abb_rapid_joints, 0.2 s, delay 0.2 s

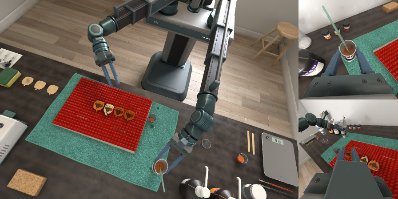R joints 24 85 85 69 -68 -61, 738 -247 166, 69 64 -33, 55 -76 -34, 20. L joints -3 182 182 25 -44 148, 984 51 94, 71 -33 -63, -41 -91 1, 46. Torso joints 515. Camera 1071 -60 738, -48 -3 -88, -29 95 13
T_ROB_R: MoveAbsJ [23.8,85.2,85.2,69.5,-68.0,-61.1], vmax, fine, tool0;
T_ROB_R: g_MoveTo 20.3;
T_ROB_L: MoveAbsJ [-3.1,182.5,182.5,24.9,-43.5,148.1], vmax, fine, tool0;
T_ROB_L: g_MoveTo 45.7;
Set_torso [514.7];

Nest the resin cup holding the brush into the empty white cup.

T_ROB_L: MoveAbsJ [-3.0,182.3,182.3,25.0,-43.5,147.9], vmax, fine, tool0;
T_ROB_L: g_MoveTo 44.2;
Set_torso [494.7];
